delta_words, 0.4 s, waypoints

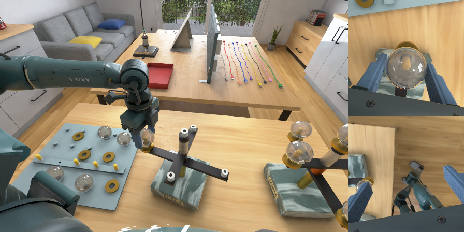R 530 209 -24, 0 100 -1, 18 -1 -98, 110. L -88 398 343, 0 100 -1, 48 1 88, 57. Base. Head 28 42. Camera 580, 0 67 74, 100 0 0

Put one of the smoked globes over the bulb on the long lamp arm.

R right 0 L left 1 down 1 cw 29 close 6 B500500500
